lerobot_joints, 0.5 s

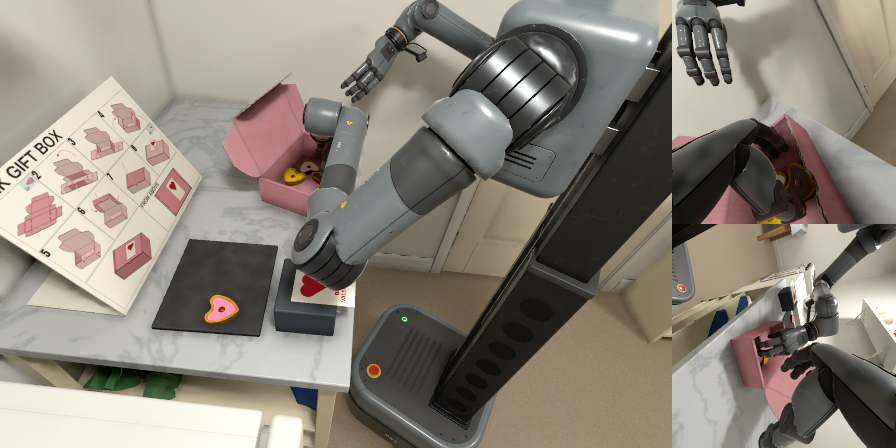R joints -2 47 0 128 85 -70 -95, 497 -206 190, 64 22 -74, -34 94 -1, 83, tips 16 -3 124, 28 97 125, 6 97 125, -17 97 121. L joints 24 36 -56 116 37 -58 -9, 457 -17 59, 13 3 -99, -28 96 -1, 67, tips 17 -5 123, 27 -88 125, 6 -89 125, -13 -40 67. Torso joints 735. Base. Camera 33 660 646, 35 -61 -71, -84 -55 6
{"right_j1.pos": -1.9, "right_j2.pos": 47.2, "right_j3.pos": 0.0, "right_j4.pos": 127.6, "right_j5.pos": 85.4, "right_j6.pos": -70.0, "right_j7.pos": -95.1, "right_grip.pos": 87, "right_thumb_x.pos": 16.2, "right_thumb_y.pos": -3.2, "right_thumb_z.pos": 123.7, "right_index_x.pos": 28.1, "right_index_y.pos": 96.6, "right_index_z.pos": 124.8, "right_middle_x.pos": 5.6, "right_middle_y.pos": 96.9, "right_middle_z.pos": 124.5, "right_ring_x.pos": -17.1, "right_ring_y.pos": 96.8, "right_ring_z.pos": 121.2, "left_j1.pos": 23.8, "left_j2.pos": 35.7, "left_j3.pos": -55.6, "left_j4.pos": 115.6, "left_j5.pos": 37.1, "left_j6.pos": -57.7, "left_j7.pos": -9.3, "left_grip.pos": 69, "left_thumb_x.pos": 16.9, "left_thumb_y.pos": -5.3, "left_thumb_z.pos": 123.4, "left_index_x.pos": 27.4, "left_index_y.pos": -88.3, "left_index_z.pos": 124.8, "left_middle_x.pos": 5.6, "left_middle_y.pos": -88.6, "left_middle_z.pos": 124.5, "left_ring_x.pos": -13.1, "left_ring_y.pos": -40.3, "left_ring_z.pos": 66.5, "t1.pos": 734.9, "forward.pos": 0.0, "left.pos": 0.0, "turn_left.pos": 0.0}

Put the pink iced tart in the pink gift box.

{"right_j1.pos": -1.9, "right_j2.pos": 47.2, "right_j3.pos": 0.0, "right_j4.pos": 127.7, "right_j5.pos": 85.4, "right_j6.pos": -70.0, "right_j7.pos": -95.0, "right_grip.pos": 87, "right_thumb_x.pos": 16.4, "right_thumb_y.pos": -3.0, "right_thumb_z.pos": 123.7, "right_index_x.pos": 28.2, "right_index_y.pos": 96.3, "right_index_z.pos": 124.8, "right_middle_x.pos": 5.6, "right_middle_y.pos": 96.7, "right_middle_z.pos": 124.5, "right_ring_x.pos": -17.2, "right_ring_y.pos": 96.3, "right_ring_z.pos": 121.1, "left_j1.pos": 16.0, "left_j2.pos": 45.4, "left_j3.pos": -45.8, "left_j4.pos": 129.9, "left_j5.pos": 35.6, "left_j6.pos": -63.5, "left_j7.pos": -0.4, "left_grip.pos": 74, "left_thumb_x.pos": 16.9, "left_thumb_y.pos": -2.8, "left_thumb_z.pos": 123.4, "left_index_x.pos": 27.3, "left_index_y.pos": -89.8, "left_index_z.pos": 124.8, "left_middle_x.pos": 5.6, "left_middle_y.pos": -89.9, "left_middle_z.pos": 124.5, "left_ring_x.pos": -13.2, "left_ring_y.pos": -39.8, "left_ring_z.pos": 66.3, "t1.pos": 734.6, "forward.pos": 0.0, "left.pos": 0.0, "turn_left.pos": 0.0}
